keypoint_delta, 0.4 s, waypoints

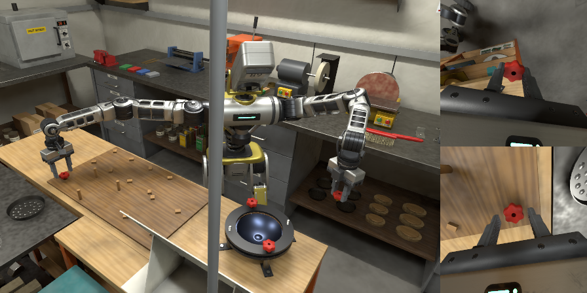R -636 778 1085, 1 100 1, -58 1 -81, 52. L 423 677 844, 1 100 0, 47 0 -88, 33. Base. Camera 823, 1 51 86, 100 -3 0

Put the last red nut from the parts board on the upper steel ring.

R500513500500501500500500500 L500500500495500509505500491 B500500500
